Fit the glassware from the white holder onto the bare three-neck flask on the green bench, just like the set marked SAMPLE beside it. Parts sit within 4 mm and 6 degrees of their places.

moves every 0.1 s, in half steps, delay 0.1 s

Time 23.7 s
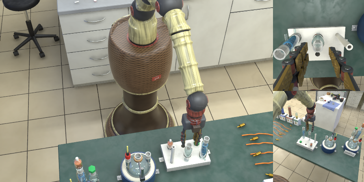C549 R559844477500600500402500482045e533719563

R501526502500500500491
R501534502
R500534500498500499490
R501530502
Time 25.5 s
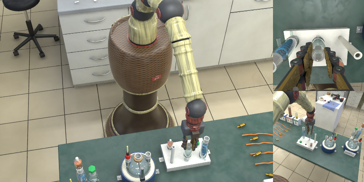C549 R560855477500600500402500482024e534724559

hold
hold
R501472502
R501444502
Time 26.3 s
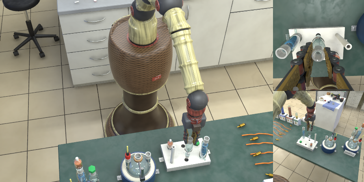C549 R559839477500600500402500482024e532716564

R473398479
R464400475
R448408480
R435416483
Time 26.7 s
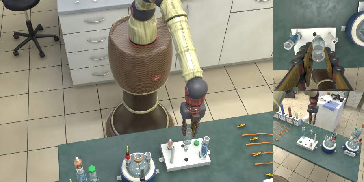C549 R554817472500600500402500482024e528710567

R419432486
R407448487
R400468485
R397484484
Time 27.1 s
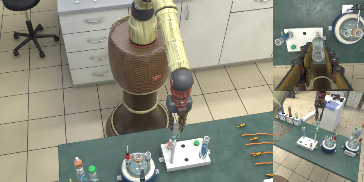C549 R537803468500600501402500482024e520706569

R401506487
R409520489
R435530492
R463532496
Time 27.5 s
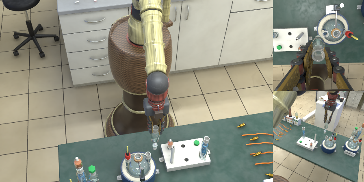C549 R516804464500600501402501482024e511707566

R488518501
R499502504498500501500
hold
hold
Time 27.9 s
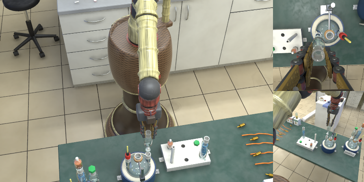C549 R511809463500600500402500482024e509709565

hold
hold
R502510501
R505522503
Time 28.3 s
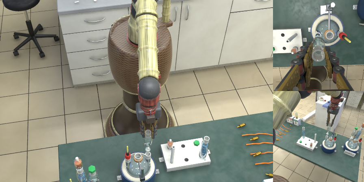C549 R511809463500600500402500482024e509709565

R503530503
R501530504
R501530504
R501528504
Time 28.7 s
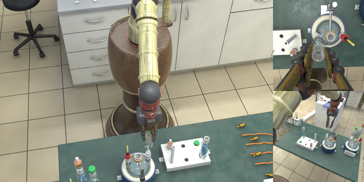C549 R511815463500600500402500482024e509711563

R501514504
hold
R501506504
hold
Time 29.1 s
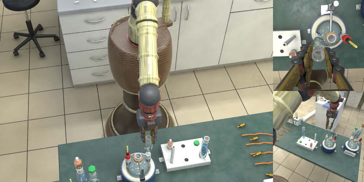C549 R511818463500600500402500482024e509712562

hold
R501502504
R501500504500500500514
R501498504
hold
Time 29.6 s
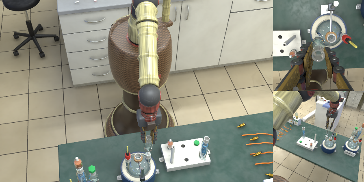C549 R511818463500600500402500482024e509712562

hold
hold
hold
hold
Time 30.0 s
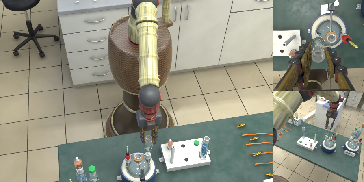C549 R511819463500600500402500482033e509712562

hold
hold
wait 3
R502496506
hold
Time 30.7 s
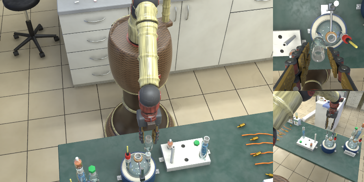C549 R511819463500600500402500482038e509712562

hold
hold
R501470504
R504444505
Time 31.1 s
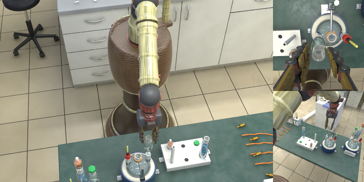C549 R511818464500600500402500482038e509712563

R517432514
R534442525
R559468539
R579498550500500500503
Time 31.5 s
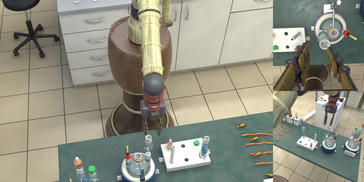C549 R516806467500600500402500482038e511706567

R585530555
R579548550
R572564546
R566572541500500500504
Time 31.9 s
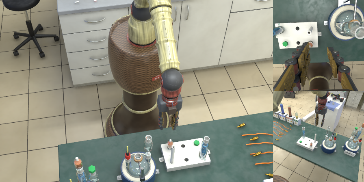C549 R534814477500600500402499482038e518703573

R562578540
R559580539
R559580537
R559582537
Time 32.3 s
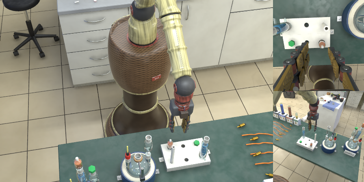C549 R547832485499600500402499482042e525706573

R560580535
R562578536499500498503
R562578536
R561578537
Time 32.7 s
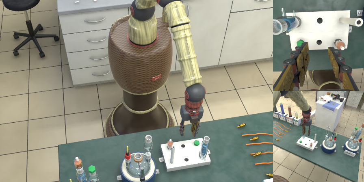C549 R561850492499600500402499483042e533713570

R558576535
R553574533
R536564523
R518550513
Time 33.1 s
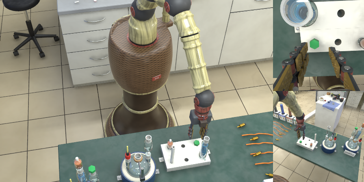C549 R573867499499600500402499482045e542721567

R506526505
hold
hold
hold
